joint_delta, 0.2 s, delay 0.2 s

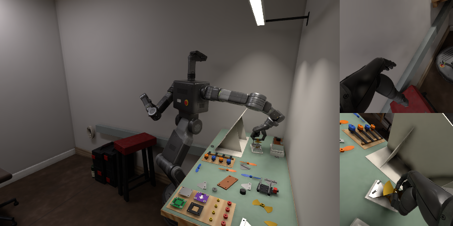R joints 75 88 -100 91 120 -87 -130, 238 -475 923, 0 1 -100, -58 81 1, 3, tips 18 33 106, 20 58 108, 6 45 63, -10 43 56, -22 42 51. L joints -47 -3 102 115 89 -103 -68, -100 491 954, 0 0 -100, -100 0 0, 96, tips 15 12 123, 21 -106 124, 4 -106 125, -13 -107 122, -28 -104 102. Torso joints 380. Base. Camera -978 -1172 1463, 52 81 -25, 84 -54 0

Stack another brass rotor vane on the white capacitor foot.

R487490493490502517490497t500505497i500494497m500499500r500500500l501499501 L500500500501500500500500
